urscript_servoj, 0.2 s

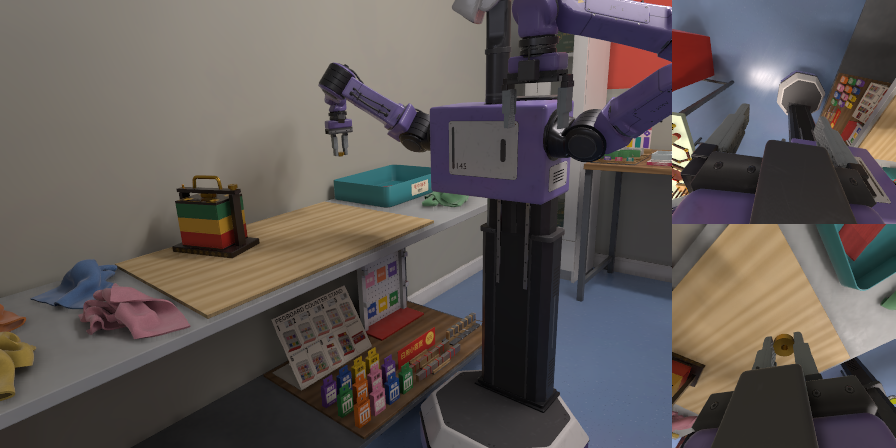R joints 136 35 -112 99 83 -94 6, -9 -676 255, 0 0 -100, -91 42 0, 28. L joints 159 59 62 115 4 -135 104, 350 240 409, 0 0 -100, 0 -100 0, 94. Torso joints 732. Base. Camera 1284 659 510, -65 -70 -28, -72 69 -8
servoj([2.3701, 0.6054, -1.9562, 1.7226, 1.4420, -1.6344, 0.1033]) # right
rq_move(179) # right
servoj([2.7754, 1.0248, 1.0758, 1.9989, 0.0730, -2.3614, 1.8154]) # left
rq_move(0) # left
set_torso([0.732])
set_base([0.000, 0.000, 0.0000])

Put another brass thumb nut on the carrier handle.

servoj([2.3839, 0.6011, -1.9657, 1.7011, 1.4343, -1.6516, 0.0778]) # right
rq_move(254) # right
set_base([0.000, 0.000, 0.0001])
